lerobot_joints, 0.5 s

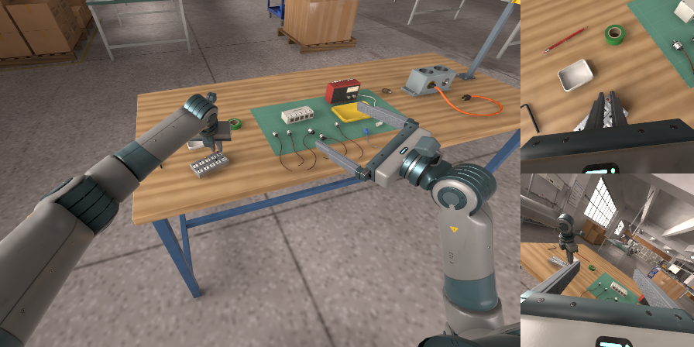R joints 2 28 24 144 -126 61 -25, 555 -325 273, 93 36 -7, 36 -85 39, 128. L joints 68 3 -66 60 41 -74 -142, 837 -39 42, 48 -11 -87, -23 -97 -1, 14. Torso joints 696. Camera 134 -22 603, 68 -17 -71, -24 -97 0
{"right_j1.pos": 2.2, "right_j2.pos": 28.4, "right_j3.pos": 23.9, "right_j4.pos": 143.5, "right_j5.pos": -126.0, "right_j6.pos": 61.4, "right_j7.pos": -24.9, "right_grip.pos": 100, "left_j1.pos": 67.9, "left_j2.pos": 3.1, "left_j3.pos": -65.7, "left_j4.pos": 60.4, "left_j5.pos": 40.9, "left_j6.pos": -73.7, "left_j7.pos": -141.7, "left_grip.pos": 11, "t1.pos": 695.9}

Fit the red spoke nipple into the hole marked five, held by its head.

{"right_j1.pos": 2.2, "right_j2.pos": 28.4, "right_j3.pos": 23.9, "right_j4.pos": 143.5, "right_j5.pos": -126.0, "right_j6.pos": 61.4, "right_j7.pos": -24.9, "right_grip.pos": 100, "left_j1.pos": 66.7, "left_j2.pos": 11.2, "left_j3.pos": -65.6, "left_j4.pos": 83.9, "left_j5.pos": 33.6, "left_j6.pos": -78.9, "left_j7.pos": -130.6, "left_grip.pos": 58, "t1.pos": 696.0}
